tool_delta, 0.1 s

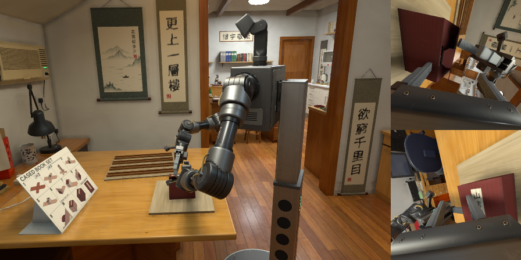R -116 542 1270, -20 62 -76, -4 77 64, 50. L -55 555 1247, -3 29 96, -1 -96 29, 110. Base. Camera 706, 0 25 97, 100 2 0

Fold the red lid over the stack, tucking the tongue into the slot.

R500502504500500500501 L500500500500500500500 B500500500
